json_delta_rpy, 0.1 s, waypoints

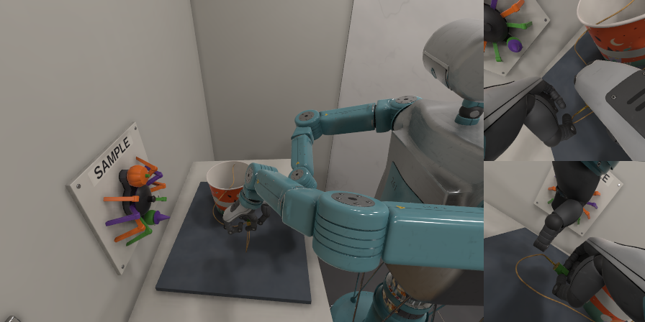R 549 -21 89, 35 16 -92, 94 -6 35, 1, tips 18 33 106, 18 59 108, 6 39 98. L 555 39 108, -23 2 -97, -97 -3 23, 6, tips 17 -32 106, 18 -62 108, 6 -44 74. Base. Camera 463 533 686, 14 -83 -54, -99 -12 -7

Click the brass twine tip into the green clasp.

{"right": {"position": {"x": 0.9, "y": 0.0, "z": -0.3}, "grip": 0.00, "thumb": {"thumb_x": 1.3, "thumb_y": 17.4, "thumb_z": -11.2}, "index": {"index_x": 4.1, "index_y": -17.9, "index_z": -10.8}, "middle": {"middle_x": -0.1, "middle_y": 0.6, "middle_z": 1.1}}, "left": {"position": {"x": 3.0, "y": 2.5, "z": -5.8}, "rotation": {"roll": -1.5, "pitch": 0.0, "yaw": 0.5}, "thumb": {"thumb_x": 0.4, "thumb_y": 0.6, "thumb_z": 0.0}, "index": {"index_x": 0.7, "index_y": 0.0, "index_z": -0.1}, "middle": {"middle_x": 0.0, "middle_y": -0.1, "middle_z": -0.4}}, "base": {"forward": 0.0, "left": -0.1, "turn_left": 0.0}}
